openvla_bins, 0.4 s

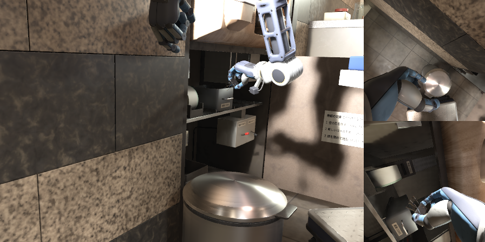R 182 -135 1090, -27 47 84, -57 -78 26, 13, tips 15 22 104, 14 57 105, 5 38 52, -9 36 47. L 1 -158 559, 46 33 82, 43 -89 12, 31, tips 12 -9 104, 12 -70 105, 5 -37 62, -9 -34 55. Camera 680, 3 -98 -20

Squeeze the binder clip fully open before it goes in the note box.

150 123 157 140 157 94 1 128 128 128 128 128 128 128 128 128 128 128 128 128 128 128 128 128 128 100 128 128 128 128 128 128 128 128 128 128 128 128
